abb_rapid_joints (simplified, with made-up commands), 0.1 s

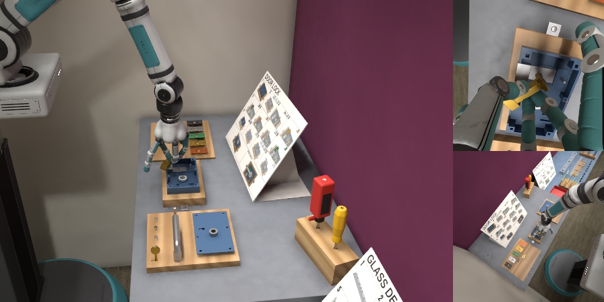R joints 9 43 117 17 22 18, 504 -43 912, 1 11 -99, 73 -68 -7, 6, tips 0 -12 146, 89 -29 145, 6 9 147, -6 9 146, -89 -29 145. Torso joints 826. Base. Camera 452 -1350 1713, 15 85 -51, 99 -16 2
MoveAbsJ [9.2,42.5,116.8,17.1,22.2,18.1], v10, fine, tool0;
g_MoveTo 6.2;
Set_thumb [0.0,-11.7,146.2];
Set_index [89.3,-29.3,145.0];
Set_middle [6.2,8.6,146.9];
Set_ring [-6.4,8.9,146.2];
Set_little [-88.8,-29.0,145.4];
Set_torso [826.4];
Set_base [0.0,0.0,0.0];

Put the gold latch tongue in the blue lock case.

MoveAbsJ [12.1,43.0,115.6,17.3,23.4,29.7], v150, fine, tool0;
g_MoveTo 0.0;
Set_thumb [0.0,4.9,135.7];
Set_index [89.0,-29.3,145.1];
Set_middle [-2.0,-5.2,137.8];
Set_ring [2.1,-2.8,137.1];
Set_little [-88.6,-29.1,145.5];
Set_base [-0.1,0.1,0.0];
